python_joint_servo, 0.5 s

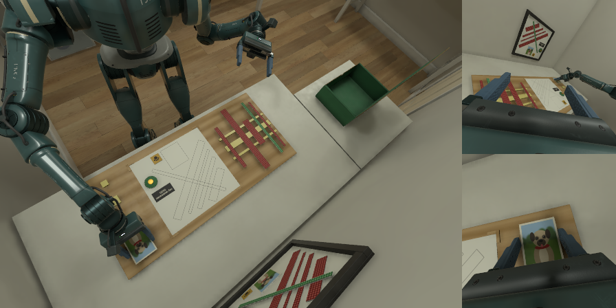R joints 72 25 -81 50 -113 45 15, 721 -204 31, 57 14 -81, 24 -97 0, 76. L joints -26 15 62 139 -76 68 -27, 316 357 241, 89 -45 -7, -42 -87 26, 110. Torso joints 363. Base. Camera 753 -11 802, -27 26 -93, 39 91 15
right.servo_j([1.256, 0.436, -1.409, 0.879, -1.967, 0.793, 0.270])
right.gripper.move(0.076)
left.servo_j([-0.448, 0.261, 1.082, 2.429, -1.330, 1.186, -0.475])
left.gripper.move(0.110)
torso.move(0.363)
base.move(0.000, 0.000, 0.000)

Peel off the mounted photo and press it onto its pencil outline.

right.servo_j([1.269, 0.449, -1.409, 0.906, -1.970, 0.811, 0.283])
right.gripper.move(0.073)
